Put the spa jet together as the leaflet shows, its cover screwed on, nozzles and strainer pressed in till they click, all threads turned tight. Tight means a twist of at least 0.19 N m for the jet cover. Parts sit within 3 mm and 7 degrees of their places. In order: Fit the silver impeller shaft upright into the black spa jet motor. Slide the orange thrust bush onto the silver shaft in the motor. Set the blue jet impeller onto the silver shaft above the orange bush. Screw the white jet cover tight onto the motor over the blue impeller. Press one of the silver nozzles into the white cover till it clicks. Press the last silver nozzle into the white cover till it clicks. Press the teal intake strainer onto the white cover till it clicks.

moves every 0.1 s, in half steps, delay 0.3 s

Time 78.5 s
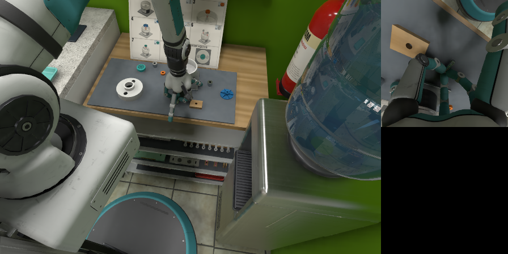C556 R490673399500600500416500554004t500491632i610464632m507508633r493508633l391465632e475516363

Ri494502504l506502505
R499494498i494502504r503498498l506502505
R499488498
R499482498500500500500i495502503l506502504
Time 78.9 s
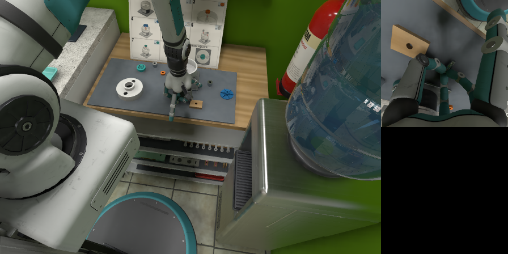C556 R490673399500600500416500554004t500491633i604466637m507508633r493508633l393465634e475516363

R499476498501502497500m496497497l503502502
R499466503504510494500l503502502
R502458510505518492500t500504497i497501501l505502503
R502456516507522489500
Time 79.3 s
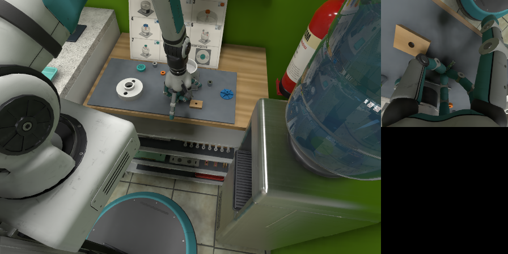C556 R490671400500600500416500554004t500491633i598468641m507508633r493508633l397466637e474514363

R503454525510526486500l505502503
R502454529512528485500l504501502
R501456532512528487500
R503460533512528487500
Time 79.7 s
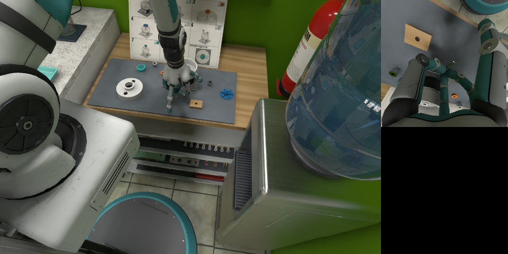C556 R490663402507600504423503564004t500491633i593470643m507508633r493508633l402468641e471507360

R507464536514530486500
R504468535515530488500i502499500m497497498
R503468533515528488500i502499499r502498498l499500500
R505472532517528487500
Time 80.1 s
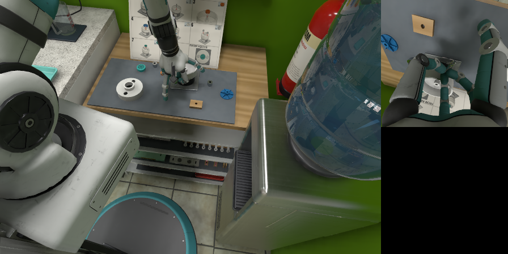C556 R491653409519598510439504579004t500491633i593470643m507508633r494508633l406469643e465501359

R505474532517526489500m497497497
R507480531517526489500l501500500
R508486529517524489500i499500501
R509492520516520492500
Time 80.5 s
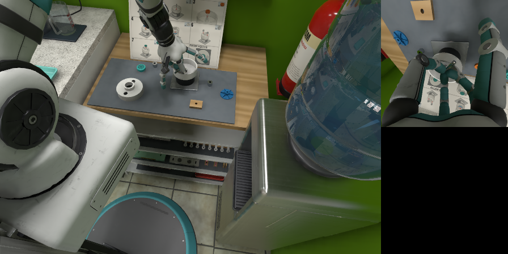C556 R492647417531594516457499590004t500491633i594469642m507508633r494508633l405469642e461499359

R508498516512516493500
R508504510511514494500
R507508506509510497500
R507508502
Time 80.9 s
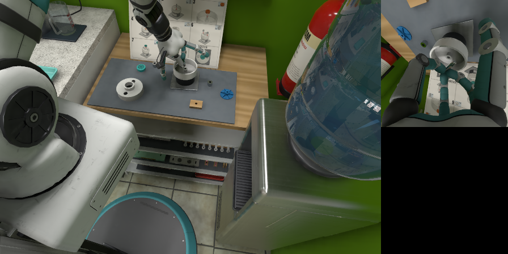C556 R494643425541589521475489596004t500491633i594469643m507508633r494507632l406469643e457500361

R506508500
R506506498
R504504499
hold
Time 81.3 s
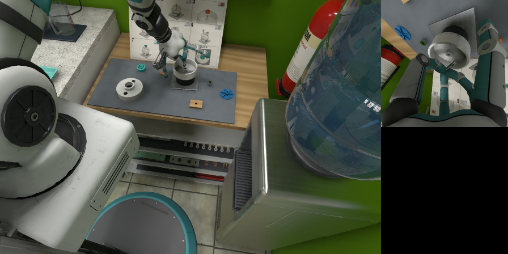C556 R495645426544587523480484597004t500491633i594469643m507508633r494507632l406469643e458503362

hold
hold
hold
hold
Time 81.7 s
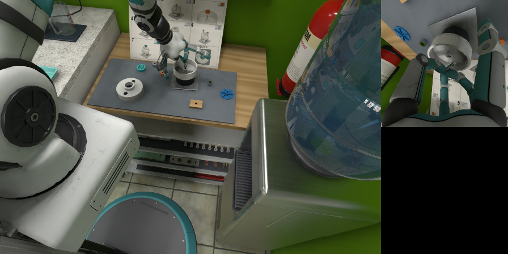C556 R496647427544587523480485597004t500491633i594469643m507508633r494507632l406469643e458504362

R503498497
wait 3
R496508495500502500500
R493520492m497496497l501500501
R493522492
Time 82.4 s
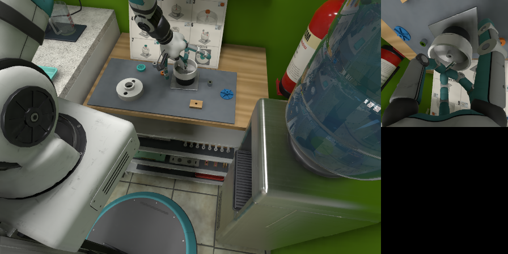C556 R496647427544587523480484597004t500491633i594469643m507508633r494507632l406469643e458504362

R493518494
R493510494
R493504492
R493498492
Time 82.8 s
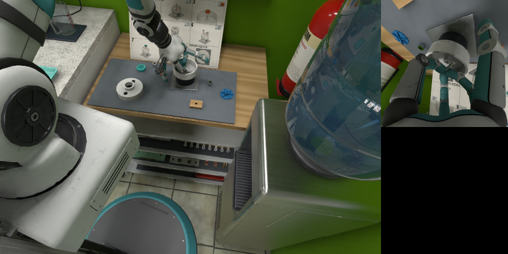C556 R495651426545587522481485597004t500491633i594469643m507508633r494507632l407469643e457506364

R494494496499500504500
R496492495496500508500
R498492494493500511500
R496492495493500515500
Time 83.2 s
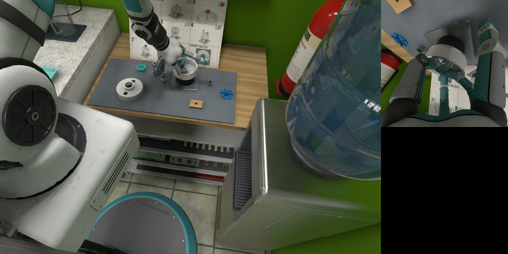C556 R493652425544587522481485597004t500491633i594469643m507508633r494507632l407469643e457507364

R495492493492500518500
R493492494492500518500
R493494494490500519500t500504497m498494495
R496494495490500521500
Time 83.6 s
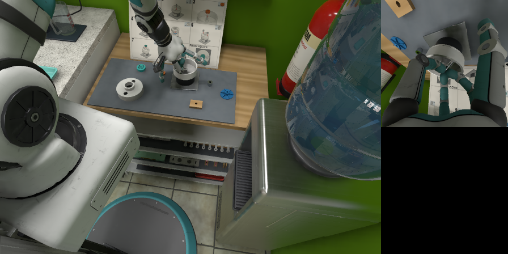C556 R492650424536592518482488598004t500491633i594469643m507509634r494508632l407469643e458505363

R496496495490500521500
R493496494489500521500r501499500
R493496494489500523500
R494498496490498521500r500500501l499500499
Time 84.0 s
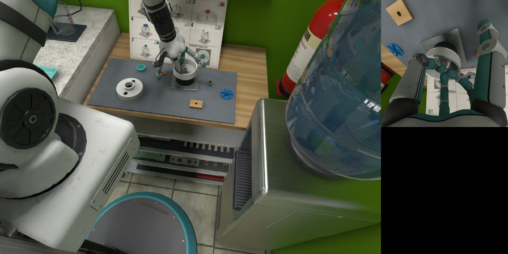C556 R490649423521597510484493598004t500491634i594469643m507509634r495507631l407469643e462504361

R495500493492498518500t500503498i502499498m498497498l497500498
R495502493493500515500i504499498r501499499l496499497
R497502497496500512500i505499497l496499497
R497502497498500507500r502498498l496499498
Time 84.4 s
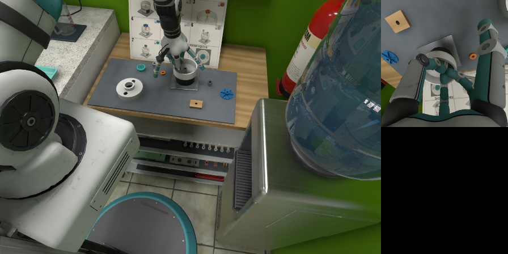C556 R488649422507600503484498599003t500492633i594469643m507507632r494507633l407469643e465505361

R499500496499500503500m497499499
R501500497r502499498
R504496499
R509492501i501500499m497499498
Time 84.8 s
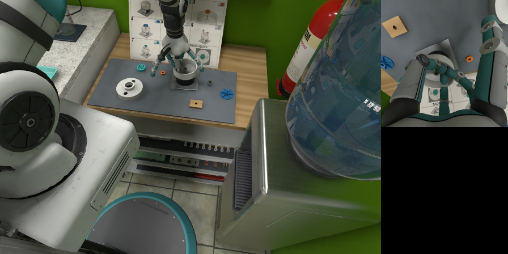C556 R487650422500600500484500599003t500492633i598468640m507507632r493507633l402468640e467507362

R514488503
R517494505
R517502505
R512508504
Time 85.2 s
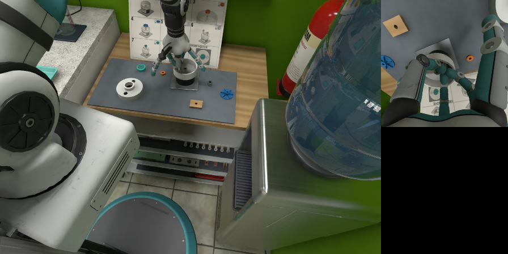C556 R488649422500600500484500599003t500492633i599468640m507507633r493508633l401468640e468507362

R510508503
R507508502
R504508499
R501508497
